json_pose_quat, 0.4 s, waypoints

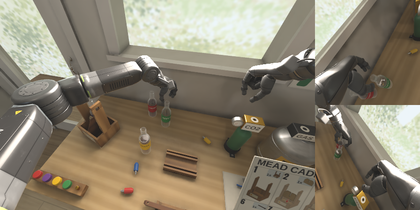R 373 -341 361, 0 0 -100, 99 17 0, 11, tips 15 29 124, 15 65 126, 6 44 74, -10 40 66, -22 39 60. L 541 -99 215, 0 0 -100, -63 78 0, 45, tips 15 -17 124, 24 -77 125, 7 -77 125, -10 -40 66, -21 -39 60. Base. Head -5 46. Camera 73 -10 656, 69 -6 -72, -9 -100 0
{"right": {"position": [0.373, -0.341, 0.361], "rotation": [0.001, 0.643, 0.765, 0.001], "gripper": 0.011, "thumb": [0.015, 0.029, 0.124], "index": [0.015, 0.065, 0.126], "middle": [0.006, 0.044, 0.074], "ring": [-0.010, 0.040, 0.066], "little": [-0.022, 0.039, 0.060]}, "left": {"position": [0.541, -0.099, 0.215], "rotation": [0.000, -0.331, 0.943, 0.000], "gripper": 0.045, "thumb": [0.015, -0.017, 0.124], "index": [0.024, -0.077, 0.125], "middle": [0.007, -0.077, 0.125], "ring": [-0.010, -0.040, 0.066], "little": [-0.021, -0.039, 0.060]}, "base": [0.000, 0.000, 0.000], "head": [-0.089, 0.802]}

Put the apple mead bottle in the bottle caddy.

{"right": {"gripper": 0.010, "index": [0.015, 0.065, 0.125], "little": [-0.021, 0.039, 0.060]}, "left": {"position": [0.541, -0.098, 0.203], "ring": [-0.010, -0.041, 0.065]}}
